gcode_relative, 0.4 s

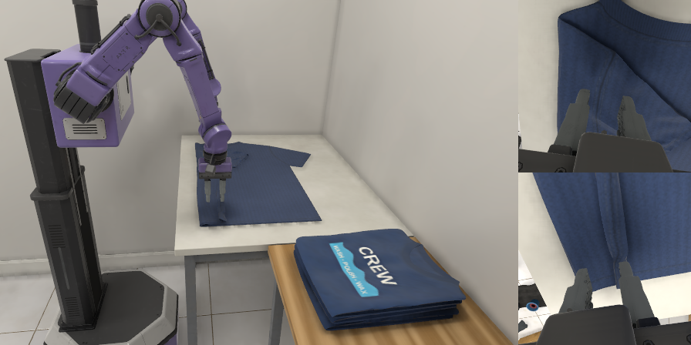R 403 -219 73, 0 0 -100, 100 -1 0, 32. L 410 310 73, 0 0 -100, 100 -1 0, 33. Base. Camera 347 -1206 638, 17 88 -44, 99 -16 6

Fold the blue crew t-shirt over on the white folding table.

T1 G91 G1 X48.5 Y-17.9 Z30.8 A0.0 B0.0 C0.0 S34.9
T2 G91 G1 X65.3 Y-27.2 Z30.9 A-0.1 B0.2 C0.1 S36.0
